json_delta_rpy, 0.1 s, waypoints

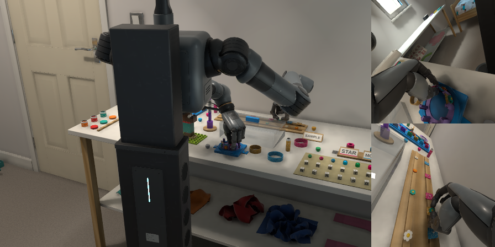R 605 -346 20, 1 1 -100, 63 78 1, 2, tips 16 32 108, 25 56 109, 6 45 63, -14 43 56. L 243 -193 38, -4 -6 -100, 70 71 -6, 0, tips 16 -36 124, 24 -56 125, 6 -45 64, -14 -43 56. Base. Camera -1179 -463 725, 88 29 -38, 30 -95 -3

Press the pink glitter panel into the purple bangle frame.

{"right": {"position": {"x": -0.3, "y": -0.3, "z": -14.0}, "rotation": {"roll": -0.1, "pitch": 0.2, "yaw": 0.1}, "grip": 0.01, "thumb": {"thumb_x": 3.5, "thumb_y": 14.0, "thumb_z": -6.8}, "index": {"index_x": -1.0, "index_y": -13.0, "index_z": -7.9}, "middle": {"middle_x": 0.0, "middle_y": 0.1, "middle_z": 0.0}, "ring": {"ring_x": 0.1, "ring_y": 0.0, "ring_z": -0.1}}, "left": {"position": {"x": 0.6, "y": 0.0, "z": -0.4}, "rotation": {"roll": 0.0, "pitch": 0.1, "yaw": 0.0}, "thumb": {"thumb_x": 2.7, "thumb_y": -10.9, "thumb_z": -3.2}, "index": {"index_x": -1.0, "index_y": 10.9, "index_z": -4.1}, "middle": {"middle_x": 0.0, "middle_y": -0.1, "middle_z": 0.0}, "ring": {"ring_x": 0.2, "ring_y": 0.8, "ring_z": 0.7}}, "base": {"forward": 0.1, "left": 0.0, "turn_left": 0.0}}
